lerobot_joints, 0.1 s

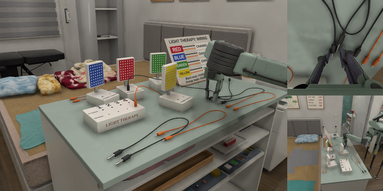R joints -53 104 89 111 77 89 18, 684 -13 861, -2 5 -100, -97 -25 0, 29. Torso joints 618. Base. Camera 51 897 1272, 74 -57 -36, -61 -80 1
{"j1.pos": -53.1, "j2.pos": 104.5, "j3.pos": 89.5, "j4.pos": 110.6, "j5.pos": 77.0, "j6.pos": 88.6, "j7.pos": 18.4, "grip.pos": 24, "t1.pos": 617.6, "forward.pos": 0.0, "left.pos": 0.0, "turn_left.pos": 0.0}

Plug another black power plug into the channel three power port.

{"j1.pos": -51.4, "j2.pos": 104.4, "j3.pos": 89.7, "j4.pos": 109.9, "j5.pos": 77.1, "j6.pos": 88.4, "j7.pos": 17.4, "grip.pos": 24, "t1.pos": 617.6, "forward.pos": 0.0, "left.pos": 0.0, "turn_left.pos": 0.0}
